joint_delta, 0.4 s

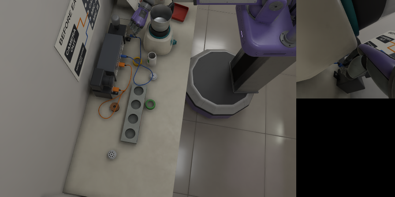R joints 13 75 88 68 -67 -120, 685 37 63, 46 27 -84, 18 90 39, 0, tips 15 34 121, 16 62 122, 7 34 83, -8 29 73, -18 31 66. Torso joints 700. Base. Camera 639 785 1169, -2 -32 -95, -100 1 2

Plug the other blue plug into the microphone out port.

R500499498502500493506t500496501i499502500m500502504r500501504l500500504 B500500500
